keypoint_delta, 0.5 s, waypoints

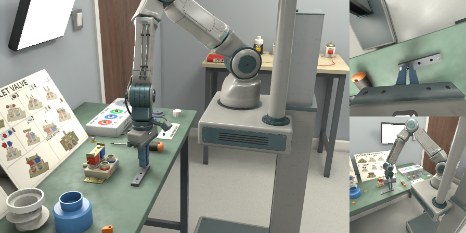R -100 571 1067, 0 100 1, -42 1 -91, 8. Base. Camera 603, 0 36 93, 100 0 0

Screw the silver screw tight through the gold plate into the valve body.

R424424502484501493512500504
